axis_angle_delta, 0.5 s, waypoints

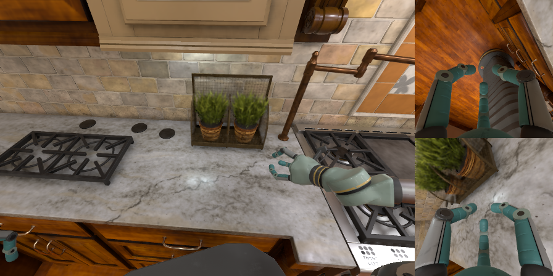R 437 -361 114, 83 16 -53, -52 -10 -85, 31, tips 0 -23 147, 20 12 147, -20 12 147. L 298 387 138, 0 0 -100, 86 -50 0, 36, tips 0 26 147, 22 -13 146, -22 -13 146. Base. Head -14 41. Camera 106 -19 586, 73 -19 -66, -25 -97 0

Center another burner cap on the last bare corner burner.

right position: -0.1 -0.2 0.0; gripper: 3.0; thumb: 0.0 -0.1 0.0; index: 0.0 0.0 0.0; middle: 0.0 0.0 0.0
left position: -0.1 -0.2 0.1; rotation: 0.82 -0.57 0.07 0.1; gripper: 3.6; thumb: 0.0 0.0 0.0; index: 0.0 0.0 0.0; middle: 0.0 0.0 0.0
base: 1.0 1.5 0.2
